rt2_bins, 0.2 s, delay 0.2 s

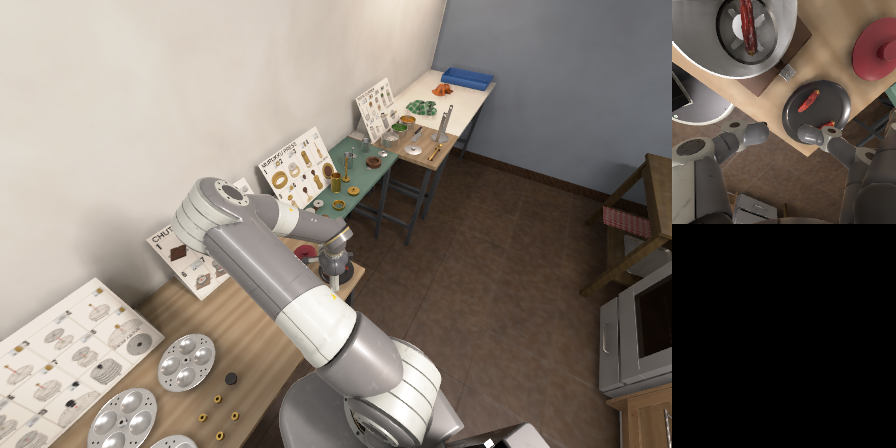R 502 -102 102, 12 -1 -99, 93 -34 11, 33, tips 0 -30 158, 30 125 157, 0 27 160, -30 122 159. Base. Camera 11 122 975, 61 -30 -74, -44 -90 0

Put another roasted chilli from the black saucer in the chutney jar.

0 142 124 116 130 136 127 200 128 128 128 128 128 128 128 128 128 128 128 128 128 128 128
